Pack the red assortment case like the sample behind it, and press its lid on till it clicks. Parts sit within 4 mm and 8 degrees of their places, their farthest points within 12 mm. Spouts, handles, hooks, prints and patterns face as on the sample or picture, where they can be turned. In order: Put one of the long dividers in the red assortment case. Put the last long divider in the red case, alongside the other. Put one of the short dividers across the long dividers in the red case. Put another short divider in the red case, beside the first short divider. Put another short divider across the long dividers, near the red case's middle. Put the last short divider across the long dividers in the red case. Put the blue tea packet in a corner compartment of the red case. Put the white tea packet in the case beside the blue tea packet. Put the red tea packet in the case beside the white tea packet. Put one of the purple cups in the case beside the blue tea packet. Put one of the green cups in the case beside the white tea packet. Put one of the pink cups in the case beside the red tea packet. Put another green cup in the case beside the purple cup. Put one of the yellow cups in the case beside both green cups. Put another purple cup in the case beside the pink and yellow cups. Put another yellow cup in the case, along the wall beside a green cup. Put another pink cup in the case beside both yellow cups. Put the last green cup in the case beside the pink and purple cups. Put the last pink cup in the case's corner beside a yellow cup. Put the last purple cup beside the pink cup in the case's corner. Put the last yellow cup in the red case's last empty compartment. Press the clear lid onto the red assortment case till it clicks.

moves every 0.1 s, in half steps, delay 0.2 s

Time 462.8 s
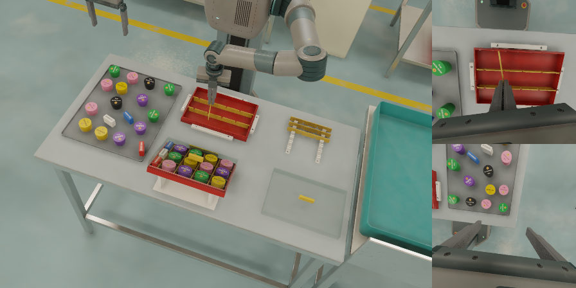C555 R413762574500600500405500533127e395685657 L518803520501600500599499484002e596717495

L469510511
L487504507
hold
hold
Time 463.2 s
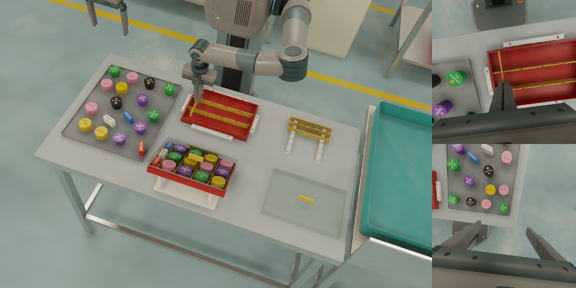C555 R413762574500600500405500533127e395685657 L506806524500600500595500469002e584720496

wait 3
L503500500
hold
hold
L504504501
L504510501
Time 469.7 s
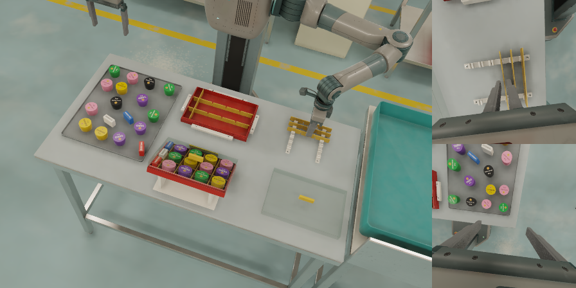C555 R414762574500600500405500533127e395685657 L623811493500600500531500595017e691731542

hold
L499502502
hold
hold
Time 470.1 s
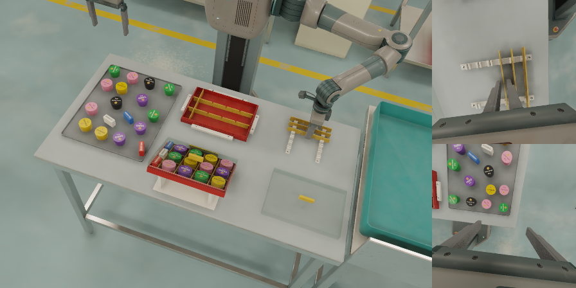C555 R414762574500600500405500533127e395685657 L623815493500600500531500595017e691732541

hold
L500498503500500500483
hold
hold
hold
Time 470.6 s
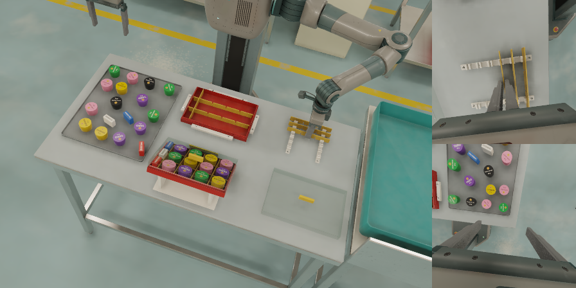C555 R414762574500600500405500533127e395685657 L623815493500600500531500595002e691732541

hold
L500490500
L500478500
L499456502
L496438502500504500500
L480434507500512500500
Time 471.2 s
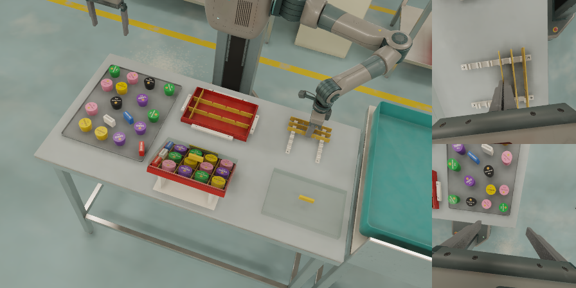C555 R414762574500600500405500533127e395685657 L623814493500600500531500595002e691732541

L456444514500526500500
L419464523500542500500e462472448
L383480531500556500500e439464422
L355492537500566500500e414462401
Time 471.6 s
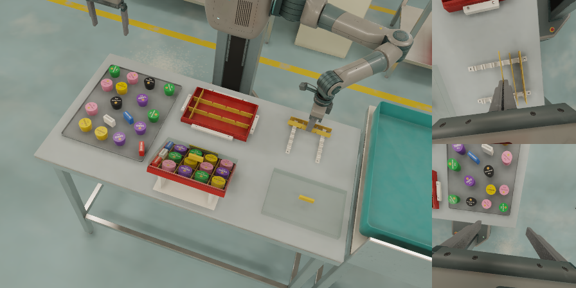C555 R414762574500600500405500533127e395685657 L620804493500600500537500593002e690729540

L340498544500570500500e394464391
L333498546502570501500e377468388
L332498548502570501500e364470391
L332498548502572501500e350472397
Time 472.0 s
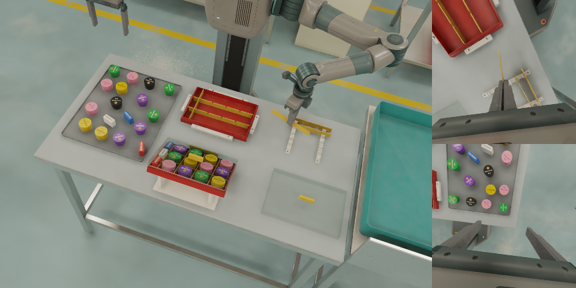C555 R414762574500600500405500533127e395685656 L598802499501600500567500574002e677723525

L332500548500572503500e339478407
L332498548500570503500e331482418
L333498546500570503500e324490430
L336500546502570501500e321494443
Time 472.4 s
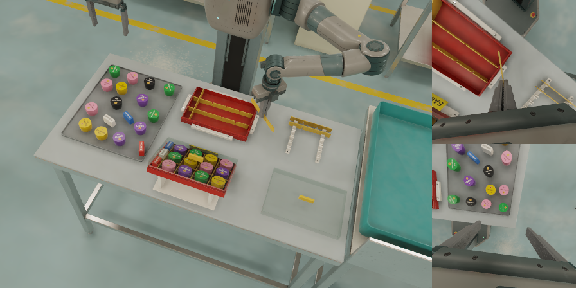C555 R414762574500600500405500533127e395685657 L570802506501600500591499540002e652718507

L340504544500570503500e325496459
L356512543500566503500e341508471
L374516537500558503500e359514483
L402518528499544502500
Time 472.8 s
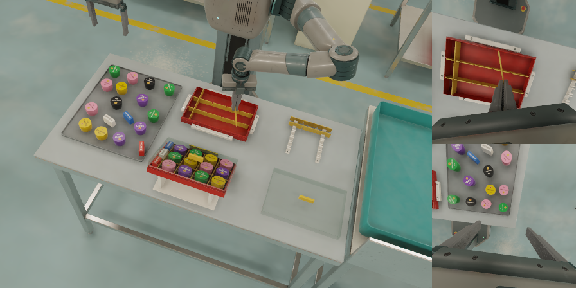C555 R413762574500600500405500533127e395685657 L542802514501600500600499500002e622716497

L430518519499530502500
L457512513
L478508509
L492502504
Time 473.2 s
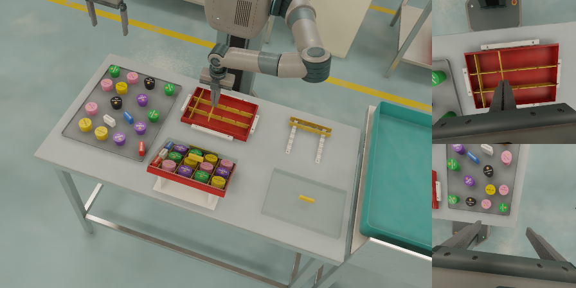C555 R413762574500600500405500533127e395685657 L523805519501600500596499472002e601718494

hold
hold
hold
hold
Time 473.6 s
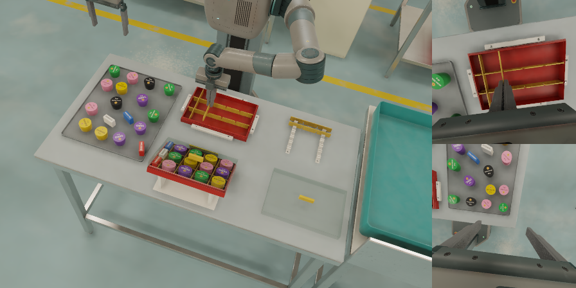C555 R413762574500600500405500533127e395685657 L520806520500600500595500469002e598719494

hold
L504498501
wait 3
L503504500
L504512501
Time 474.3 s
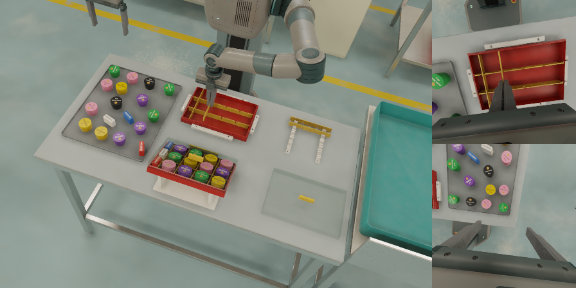C555 R413762574500600500405500533127e395685657 L520806520500600500595500469002e598719494

L503526502
L503536502
L503540502
L502534501
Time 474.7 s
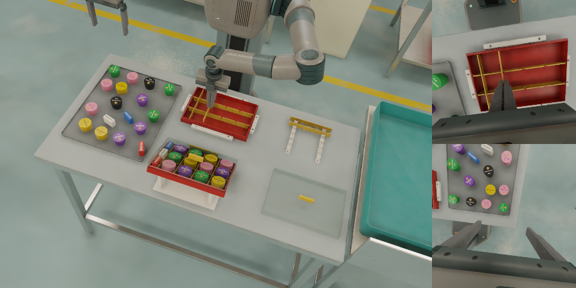C555 R413762574500600500405500533127e395685657 L520809520500600500595500469002e598720494

L502524501
L502516501
hold
hold
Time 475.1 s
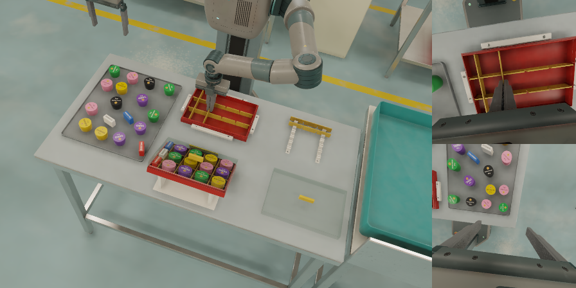C555 R413762574500600500405500533127e395685657 L520815520500600500595500469002e598725494

hold
L502502501500500500515
hold
L502500501
hold
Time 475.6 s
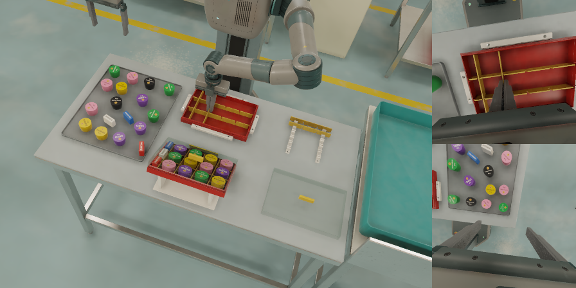C555 R413762574500600500405500533127e395685657 L520815520500600500595500469012e598725494

hold
L504488501
L504478501
L504458501
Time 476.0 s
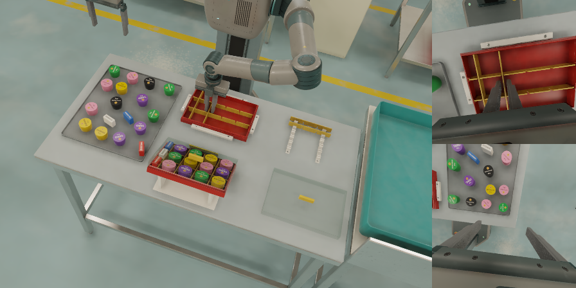C555 R413762574500600500405500533127e395685657 L520815520500600500595500469017e597725494

L507442500500498500500
L522442497500488500500
L546452493500474500500e553468503
L587472486500458500500e591474507
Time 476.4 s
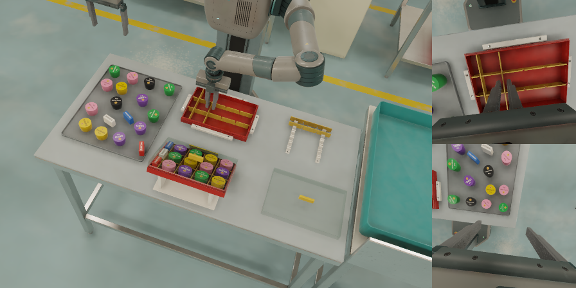C555 R413762574500600500405500533127e395685657 L521808520500600500595500470017e599722494

L623486478500444500500
L649496473500434500500
L664498470500430500500
L670498469500430500500e686508550
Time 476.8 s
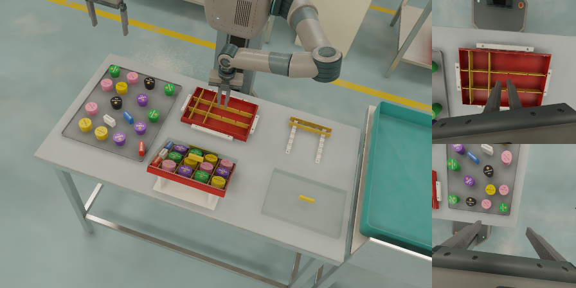C555 R413763574500600500405500533127e395685657 L535804517500600500600500495017e612717495

L674498470500430500500e686510567
L673500472501430498500e680510581
L673500472501430498500
L674500470501430498500
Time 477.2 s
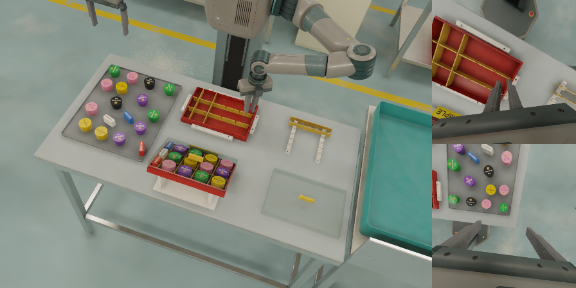C555 R413762574500600500405500533127e395685657 L564804511499600500594501535017e643718503

L674500470501428498500
L672502470500428497500
L664504470500430497500e617532620
L649510473498436499500
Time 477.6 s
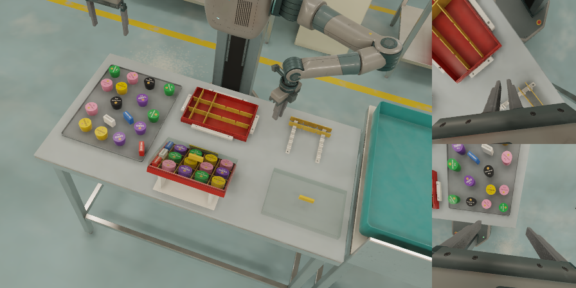C555 R414762574500600500405500533127e395685657 L593804506499600501571500570017e672723521

L631516477498442499500
L603520484500456497500
L577518486500470497500
L547512491
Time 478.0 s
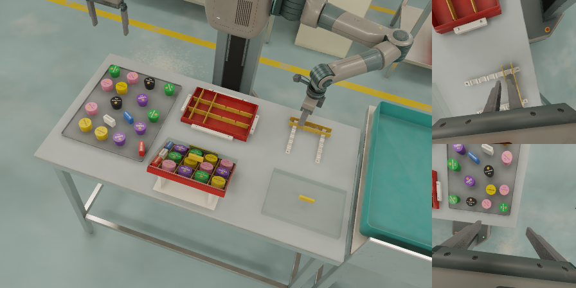C555 R414762574500600500405500533127e395685657 L617806501499600500540500591017e691729541

L526508495
hold
L504500501
hold
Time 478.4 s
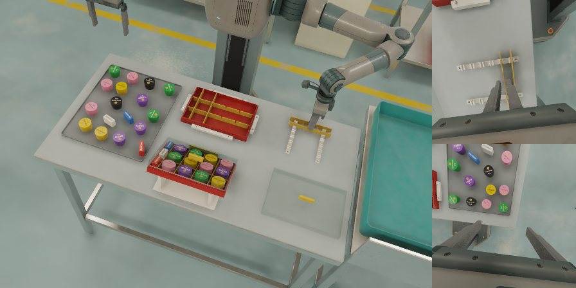C555 R414762574500600500405500533127e395685657 L625808500500600500532500595017e695732548

hold
hold
hold
L498498503
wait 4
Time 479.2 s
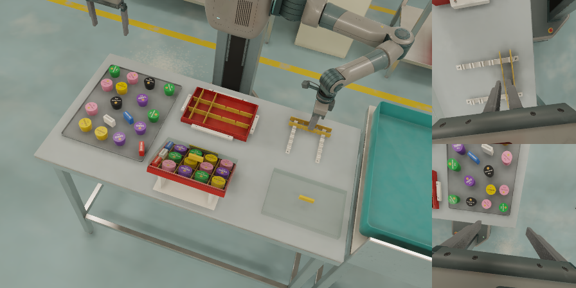C555 R414762574500600500405500533127e395685657 L625808500500600500532500595017e695732548

L499506502
L499516502
L499528502
L500534500
L500528500
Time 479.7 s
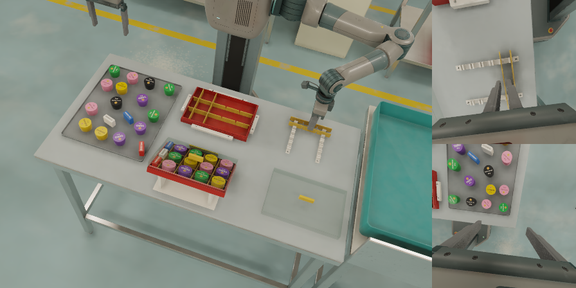C555 R414762574500600500405500533127e395685657 L625810500500600500532500595017e695732547

L502520501
hold
hold
hold
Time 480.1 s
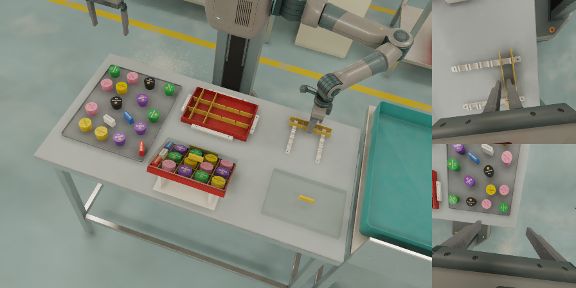C555 R414762574500600500405500533127e395685657 L625815500500600500532500595017e694733547

hold
L500498503500498500483
hold
hold
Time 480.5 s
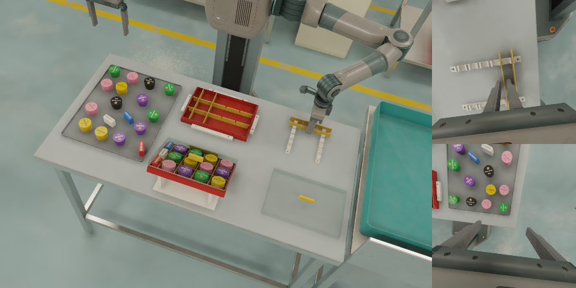C555 R414762574500600500405500533127e395685657 L625815500500600500532500595015e694733547

hold
L500494500
L499486502
L499468502
L499446502499502502500
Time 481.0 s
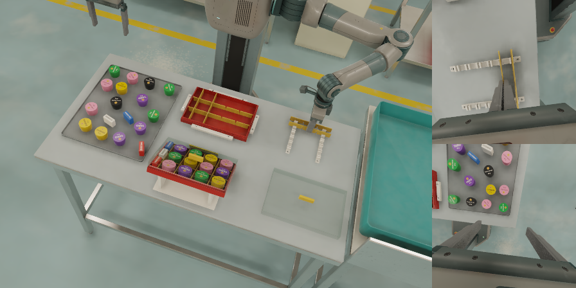C555 R414762574500600500405500533127e395685657 L625815500500600500531500595002e694733547

L488434503499508502500
L470438507500522500500
L435454513501540498500e468468450
L398474518501558498500
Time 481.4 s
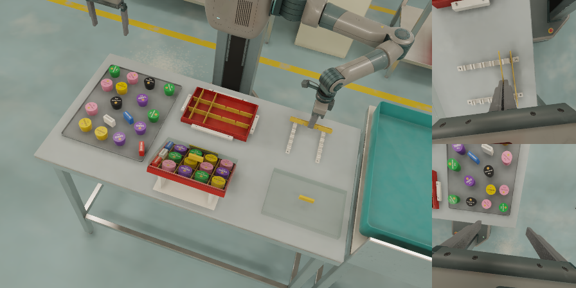C555 R414762574500600500405500533127e395685657 L624807500499600500533501594002e695732548

L366486523500570500500
L345494527500578500500
L334498532502580501500
L329500532502582501500
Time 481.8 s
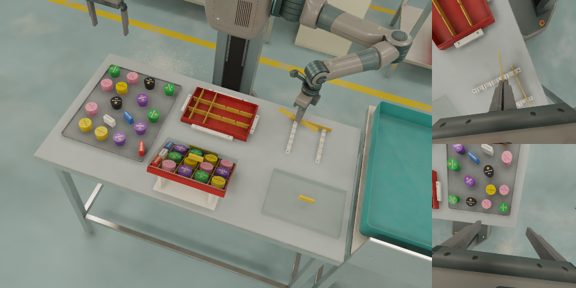C555 R414762574500600500405500533127e395685657 L607802502501600500563500578002e687727536

L328498534500582503500e346468382
L326498533500582503500e336470392
L329500532500582503500e331478405
L333502530500582503500e329484421
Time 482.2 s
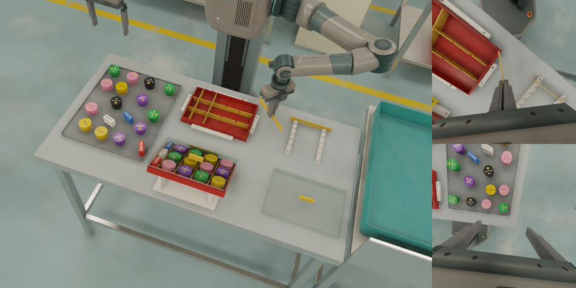C555 R414762574500600500405500533127e395685657 L578802507501600500592499540002e665721515

L344508529500578503500
L359514526500572503500
L385518522500558503500
L414518517499542502500
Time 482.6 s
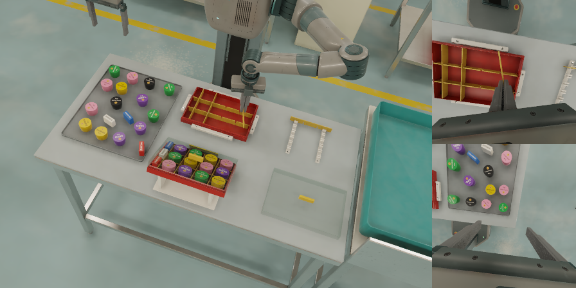C555 R413762574500600500405500533127e395685657 L550803512501600500600499494002e635717500

L443514512499526502500
L467510507
hold
hold
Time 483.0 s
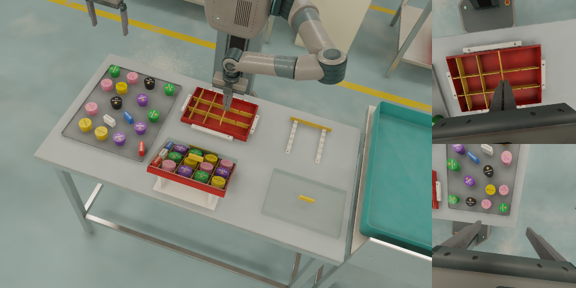C555 R413762574500600500405500533127e395685657 L536806515500600500595500470002e617719495

hold
L502498501
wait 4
L504498501
hold
L504500501
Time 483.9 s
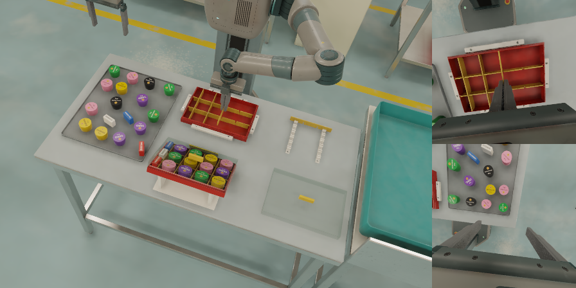C555 R413762574500600500405500533127e395685657 L534807515500600500595500469002e615720495

hold
hold
L503504500
L502510501e498502499
L502524501e494508498
